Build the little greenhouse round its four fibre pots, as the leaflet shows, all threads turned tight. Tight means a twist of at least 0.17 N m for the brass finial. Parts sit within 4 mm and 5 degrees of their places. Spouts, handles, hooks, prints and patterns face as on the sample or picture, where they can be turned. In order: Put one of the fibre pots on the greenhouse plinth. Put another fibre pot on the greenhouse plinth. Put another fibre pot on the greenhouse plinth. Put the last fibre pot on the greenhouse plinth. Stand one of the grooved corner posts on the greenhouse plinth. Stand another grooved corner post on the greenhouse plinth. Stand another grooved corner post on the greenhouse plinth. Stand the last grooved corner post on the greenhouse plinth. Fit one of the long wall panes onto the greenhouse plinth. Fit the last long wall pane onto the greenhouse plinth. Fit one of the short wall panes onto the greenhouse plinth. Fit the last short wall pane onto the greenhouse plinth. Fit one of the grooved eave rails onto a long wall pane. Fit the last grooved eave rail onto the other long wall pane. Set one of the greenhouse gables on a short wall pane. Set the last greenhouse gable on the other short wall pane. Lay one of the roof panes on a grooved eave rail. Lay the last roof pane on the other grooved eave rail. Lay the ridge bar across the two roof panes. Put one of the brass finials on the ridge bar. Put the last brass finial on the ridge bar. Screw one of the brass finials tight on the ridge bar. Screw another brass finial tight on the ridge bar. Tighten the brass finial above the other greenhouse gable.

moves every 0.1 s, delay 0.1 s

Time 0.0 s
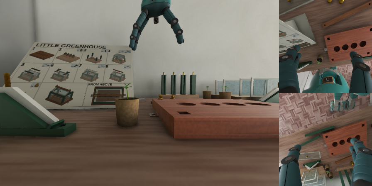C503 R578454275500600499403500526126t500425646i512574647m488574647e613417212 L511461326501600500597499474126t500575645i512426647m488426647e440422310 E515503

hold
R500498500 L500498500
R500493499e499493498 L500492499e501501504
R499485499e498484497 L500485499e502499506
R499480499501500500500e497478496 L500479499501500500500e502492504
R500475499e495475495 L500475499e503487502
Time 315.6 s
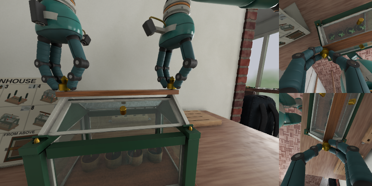C508 R520501310501600499466501594014t500484645i512515646m488515646e595444313 L458499302500600500595500468014t500516645i512485646m488484646e419453239 E462508

R499500500500554500500 L499500499500554500500
R499499500500554500500 L499500499500554500500
R499499500499553500500 L500500500500553500500
R500499500500547500500t500513494i500490496m500489496 L499499500500548500500t500488495i500510497m500510496
R500500500500529500500t500505498i500496499m500496499e500496499 L500499499500530500500t500496499i500503499m500503499
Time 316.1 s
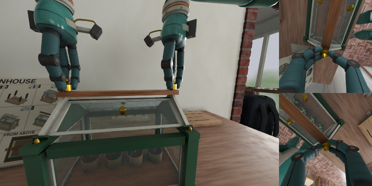C508 R520501310501600499569500573014t500484645i512515646m488515646e594443313 L457499302500600500514500401014t500516645i512485646m488484646e419457239 E462508

Rt500499500i500501500m500501500 L500499499500511500500t500501500i500499500m500499500
Rt500498500i500502500m500502500 Lt500502500i500498500m500498500
R500499500t500498500i500503500m500503500 Lt500503500i500497500m500497500
hold
hold
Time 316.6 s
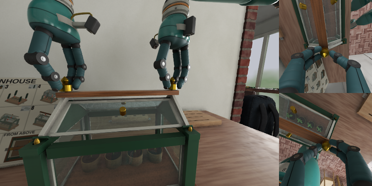C508 R520501310501600499580500560020t500481645i512518646m488518646e594442312 L457499302500600500496500400021t500519646i512482647m488481647e419457239 E462508

Rt500499500
R500500500500496500500t500496500i500503500m500503500 L500500500500496500500t500503500i500497500m500497500
R500500500500478500500 L501500500500477500500
R501499499500458500500i500503500 L501499500500457500500t500503500
R501499499500448500500 L501499501500448500500
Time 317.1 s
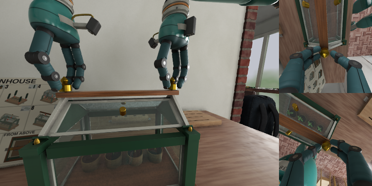C508 R520501310501600499564500577026t500478645i512521646m488521647e594443313 L458499302500600500520500402027t500522646i512479647m488478647e419456239 E462508

R501499500500446500500 L500499501500447500500
R501499500500446500500e501500499 L500500501500447500500e501492498
R501499500500446500500 L501499501500446500500
R501500500500446500500 L501499500500446500500
R501501501500446500500 L500501500500446500500
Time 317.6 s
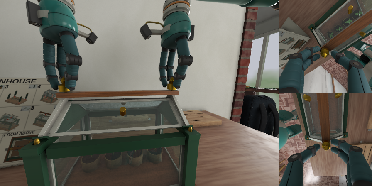C508 R520500310501600499468501595028t500477645i512522646m488522647e595444313 L458499302500600500593500464029t500523646i512478647m488478647e420452239 E462508

R501500501500446501500 L499500501500446500500
R501499501500446501500 L500499501500446500500
R501500500500446500500e500500500 L500499501500446500500
R500500501500446500500 L500500501500446500500
R500500501500446500500 L499500501500446501500
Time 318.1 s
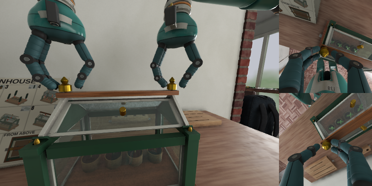C508 R521501310500600499402501522028t500477645i512522646m488522647e595445313 L458499303501600500579499561029t500523646i512478647m488478647e420450238 E462508

R500501501500447500500 L499501501500446500500
R500500501500446500500 L499500500500446500500
R499499501500446500500e500500501 L499500500500446500500
R499500501500446500500 L499499500500446500500
R499500500500446500500 L499500499500446500500e503489498
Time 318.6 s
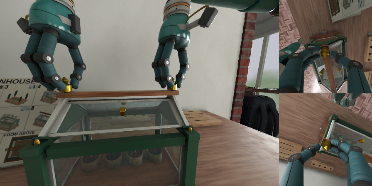C508 R521501310501600499423500436028t500477645i512522646m488522647e595446314 L457499303500600501499499600029t500523646i512478647m488478647e421447237 E462508

R499500500500446500500 L499500499500446500500
R499500500500446500500 L499500500500446500500
R499500500500445500500 L499501499499446500500
R499500500500446501500e500500500 L499500499500446500500
R500501500500446501500 L500500499500446500500
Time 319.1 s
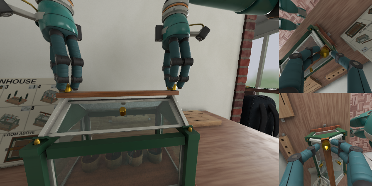C508 R520501311501600499515499401028t500477645i512522646m488522647e594448315 L457499302500600500414500552029t500523646i512478647m488478647e422442236 E462508

R500501499500446500500t500502500i500498500m500498500 L500500499500446500500t500499500i500501500m500501500
R499500499500447500500t500504499i500497499m500497499 L500500499500447501500t500495499i500504499m500504499
R499501500500450500500t500502500i500498500m500498500 L500501499500450500500t500498500i500502500m500503500
R500501500500469500500t500504499i500497499m500496499 L501501499500469500500t500495499i500504499m500504499
R500500500500489500500t500500501i500500501m500500501 L500500500500489500500t500501500i500500501m500500501
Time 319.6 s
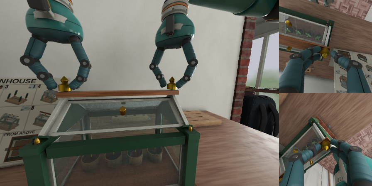C508 R520501310501600499591499458023t500480645i512520646m488520646e594449316 L457499302500600500410500456023t500521645i512480646m488480646e424437235 E462508

L500500500t500501500i500499500m500499500
Li500499500m500499500
Rt500504500i500496500m500496500 Lt500496500i500505500m500505500
R500501499t500506500i500494500m500494500 Li500505500m500505500
R499501499500504500500 L499500501500504500500t500496500i500505500m500505500
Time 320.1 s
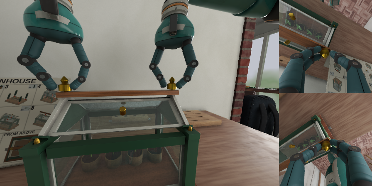C508 R520501310501600499595499467019t500481646i512518647m488518647e594449316 L457499302500600500415500448020t500519645i512482647m488482647e424436235 E462508

R500501500500523500500t500504498i500497499m500497499e501496498 L499501501500523500500t500497499i500503499m500503499
R500501501500543500500t500512494i500492496m500491496 L500501501500543500500t500488495i500509496m500509496
R500500501500552500500t500517492i500488495m500487494 L501500501500552500500t500481491i500515494m500514494
R501500501500554500500t500515493m500488495 L500500501500554500500t500481491i500515494m500514494
R501499501501555500500t500516493i500488495m500487495 L500500501500555500500t500481492i500515494m500514495
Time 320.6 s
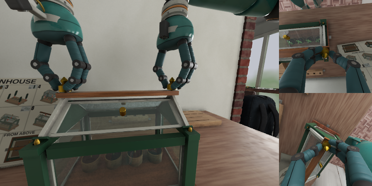C508 R520501310501600499548499412014t500484645i512516646m488515646e594448315 L457500302500600501402500519014t500516644i512485646m488485646e422441236 E462508

R501499500500555500500t500517492i500487495e502495497 L501500501500555500500t500481491i500516493m500515494
R501500500500554500500t500518492i500486495m500486495 L501499501500554500500t500480491i500517493
R501500500500555500500 L501499500500555500500m500516494
R501500500500555499500m500486494 L501500500500555500500
R501499499500555499500 L501500501500555500500t500479490
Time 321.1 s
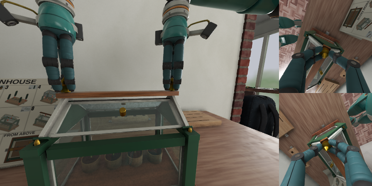C508 R520502311501600499449500414014t500484645i512516646m488515646e595447314 L457500303500600500466500594014t500516644i512485646m488485646e421446237 E462508

R501499499500554500500 L501500500500554500500i500518493
R501500499500554500500e502494497 L501500500500554500500
R500500499500554500500 L501499500500554500500i500517493
R500500499500554500500 L501499499500554500500
R500499499500555500500 L501499499500555500500
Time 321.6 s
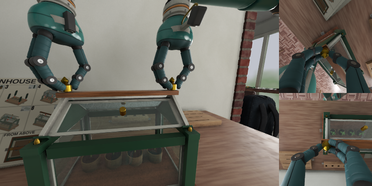C508 R520501310501600499401501488013t500484645i512516646m488515646e595445313 L457500303500600500554500584014t500516644i512485646m488485646e421449238 E462508

R500499498500555500500 L501500499500555499500t500480491
R500500498500554500500 L501500499500554499500
R499500499500554500500 L501500499500554500500
R499500499500555500500e499495499 L500499499500554500500
R499500499500555500500 L500499499500555500500e498502500
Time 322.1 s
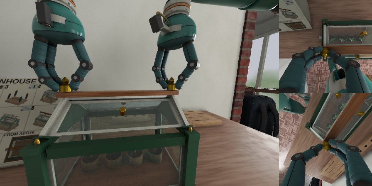C508 R520501310501600499447501585013t500484645i512516646m488515646e595444313 L458499302500600500599500488014t500516645i512485646m488485646e420453239 E462508

R499499500500554500500t500517492m500488495 L500500499500555499500
R499499500500554500500 L500499499500554499500
R499500500500554500500 L499500500500554500500t500481491i500516493m500515494
R499500500500554500500 L499500500500555500500
R499500500500553500500 L500500499500553500500
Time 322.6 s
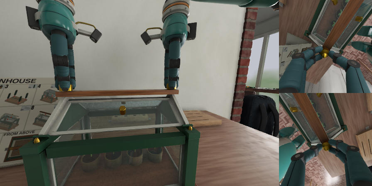C508 R520501310501600499544500590013t500484645i512516646m488515646e594443313 L458499302500600500541500409014t500516645i512485646m488485646e419455239 E462508

R499500501500548500500t500513494i500489496m500490496e499496499 L500500499500549500500t500486494i500512495m500511496
R500500501500529500500t500505498i500496499m500497499 L499500500500530500500t500495498i500504499m500504499
R500499500500510500500t500499500i500501500m500501500 L500499500500510500500t500501500i500499500m500499500
Rt500498500i500502500m500502500 Lt500502500i500498500m500498500
Rt500498500i500503500m500502500 Lt500502500i500498500m500498500
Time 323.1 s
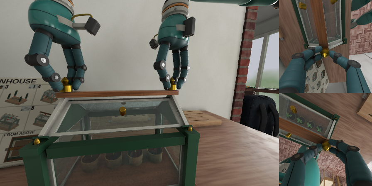C508 R520501310501600499580500560018t500482645i512518647m488517646e594442313 L457500302500600501495501400019t500519645i512483646m488483646e419456239 E462508

L500500500
R500500500500496500500t500497500i500504500m500503500 L500500500500496500500t500503500i500497500m500497500
R500500500500478500500i500503500 L500500500500478500500t500502500
R501499500500458500500m500503500 L500499500500458500500i500497500m500497500
R501499499500448500500t500498500 L501499500500448500500t500502500m500498500
R501499499500446500500 L501499501500446500500i500498500m500498500
